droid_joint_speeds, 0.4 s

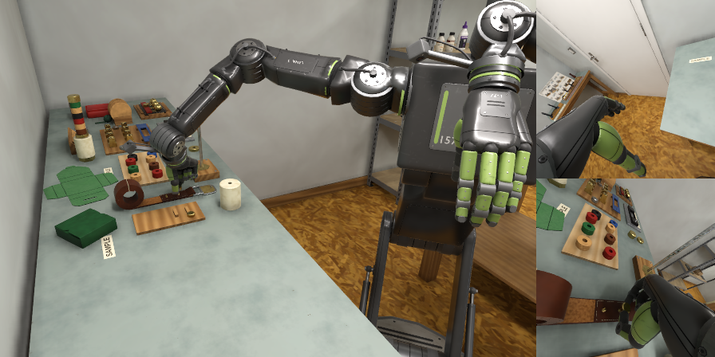R joints 50 104 -86 82 81 -87 144, 118 -709 878, -1 0 -100, -95 -30 1, 5, tips 18 32 106, 18 61 108, 6 45 63, -10 43 56, -22 41 51. L joints 115 8 -86 103 79 -95 93, 422 -65 1149, 0 0 -100, -100 0 0, 96, tips 15 12 123, 21 -106 124, 4 -106 125, -13 -107 122, -28 -104 102. Torso joints 432. Base. Camera 941 -174 1400, -85 -28 -45, -32 95 1

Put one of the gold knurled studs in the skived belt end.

[-0.02, -0.04, -0.05, -0.02, 0.01, 0.07, 0.03, 1.00, 0.000, 0.000, 0.000, 0.000, 0.000, 0.000, 0.000, 0.000, 0.000, 0.000, 0.000, 0.000, 0.000, 0.000, 0.000, 0.00, 0.00, 0.00, 0.00, 0.00, 0.00, 0.00, 0.00, 0.000, 0.000, 0.000, 0.000, 0.000, 0.000, 0.000, 0.000, 0.000, 0.000, 0.000, 0.000, 0.000, 0.000, 0.000, 0.000, 0.000, 0.000, 0.000]
